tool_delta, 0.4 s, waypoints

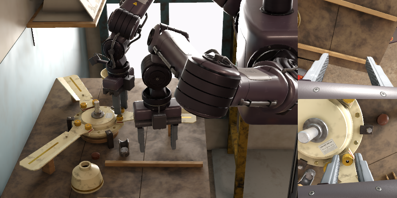R -111 782 1290, 0 100 1, 46 -1 89, 28. L 0 718 1000, 0 100 1, 99 0 12, 67. Base. Camera 861, -2 50 86, 100 3 0

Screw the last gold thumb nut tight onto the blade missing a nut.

R500500501500500405500 L500500500500500500500 B500500500
